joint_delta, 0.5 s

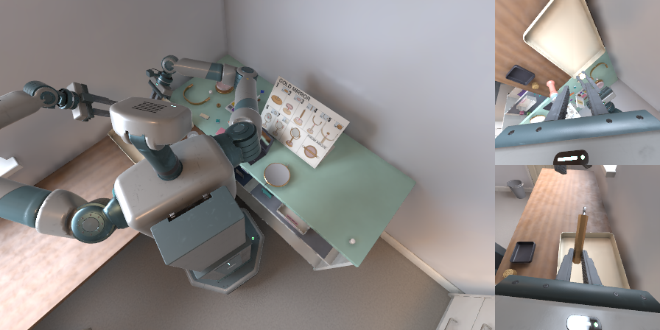R joints 69 36 -68 97 106 -67 -42, 600 -20 214, -12 72 -69, 99 11 -5, 20. L joints 122 46 -116 119 116 -42 131, 561 89 345, 16 -58 -80, 91 -24 35, 40. Torso joints 705. Base. Camera -281 -31 1110, 38 -24 -89, -53 -84 0

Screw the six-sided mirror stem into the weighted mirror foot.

R474492532513522522418488 L498502495505491514516500 B500500500
